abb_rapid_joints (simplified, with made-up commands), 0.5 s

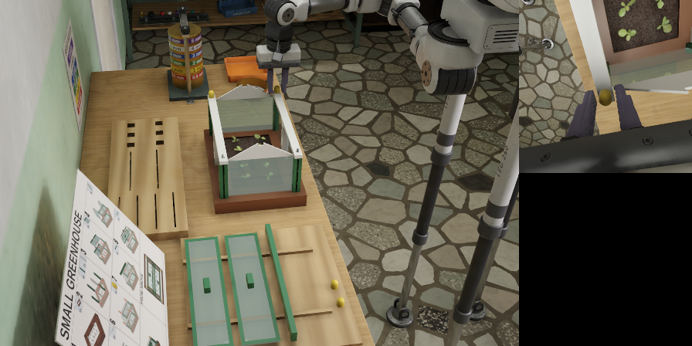R joints 92 96 -82 116 99 -94 -64, 601 -241 169, 1 0 -100, 100 -2 1, 26. Torso joints 637. Base. Camera 906 1211 1013, -14 -78 -61, -99 17 1
MoveAbsJ [92.4,96.0,-82.2,116.5,98.5,-94.1,-64.3], v10, fine, tool0;
g_MoveTo 25.6;
Set_torso [637.2];
Set_base [0.0,0.0,0.0];

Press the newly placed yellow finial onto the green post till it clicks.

MoveAbsJ [92.3,97.8,-80.3,115.7,100.9,-95.0,-64.6], v50, fine, tool0;
Set_torso [638.7];
